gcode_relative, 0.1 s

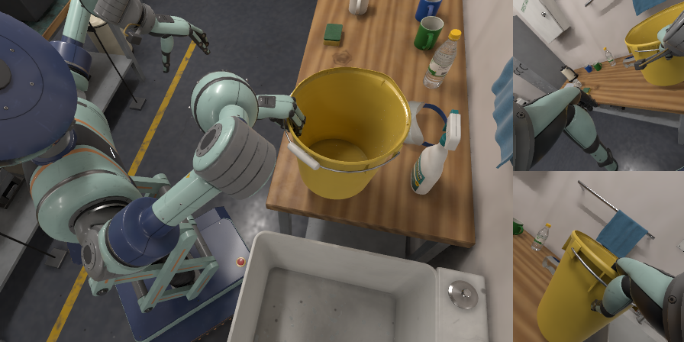R 532 -135 1100, 31 -25 -92, 74 -54 40, 0, tips 14 33 124, 21 47 124, 4 50 123, -13 52 122. L 390 154 1183, 0 0 -100, -100 0 0, 96, tips 15 12 123, 21 -106 124, 4 -106 125, -13 -107 122. Camera 246 -562 1787, 18 47 -87, 85 -51 -10

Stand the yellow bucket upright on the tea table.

T1 G91 G1 X6.9 Y10.0 Z-5.8 A0.2 B-0.1 C3.9 S0.0
